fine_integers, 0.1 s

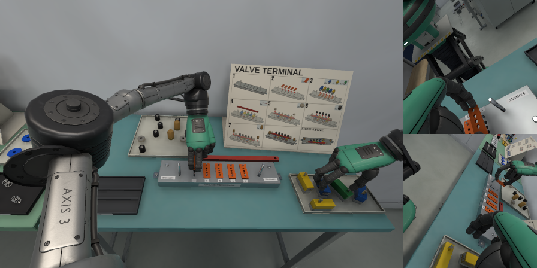R 394 -215 111, 0 -1 -100, 8 100 -1, 68, tips 15 5 124, 24 89 126, 6 89 125, -10 40 66, -21 39 60. L 488 162 89, -1 0 -100, 99 12 -1, 39, tips 15 -19 124, 24 -72 125, 6 -75 126, -10 -43 56, -22 -42 50. Base. Camera 121 160 535, 73 -3 -68, -1 -100 4
39356,-21521,11106,-1295,-31378,114,6838,1521,524,12430,2355,8867,12554,592,8857,12532,-991,4050,6598,-2126,3907,5963,48834,16182,8856,-20739,-23510,94,3937,1486,-1923,12433,2351,-7229,12520,648,-7491,12552,-1006,-4294,5555,-2192,-4166,5038,0,0,0

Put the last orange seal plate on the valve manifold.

39311,-21404,11159,-1294,-31386,124,6843,1526,569,12429,2354,8872,12507,596,8835,12533,-1002,4090,6605,-2056,3905,5965,48903,15881,6519,-22035,-22293,90,2469,1587,-2766,12302,2282,-6936,12518,609,-7046,12425,-1018,-4327,5535,-2153,-4166,5035,3,5,-2
